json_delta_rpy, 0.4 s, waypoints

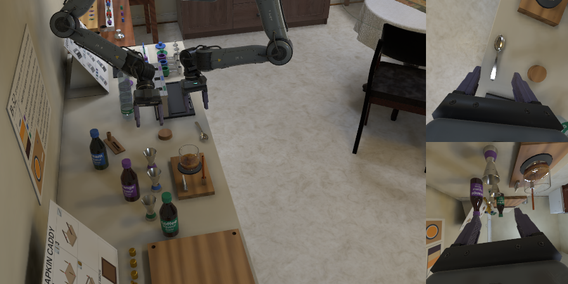R 419 -60 189, 78 32 -54, -45 88 -13, 74. L 170 48 97, 28 15 -95, 52 -85 2, 69. Base. Camera 1778 505 1251, -76 -19 -62, -22 98 -3

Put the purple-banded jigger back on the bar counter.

{"right": {"position": {"x": 0.1, "y": 0.0, "z": 1.4}, "rotation": {"roll": -0.3, "pitch": -0.6, "yaw": -0.1}, "grip": 0.97}, "left": {"position": {"x": 20.1, "y": 2.5, "z": 38.1}, "rotation": {"roll": -2.1, "pitch": -4.0, "yaw": 2.7}, "grip": 1.00}}
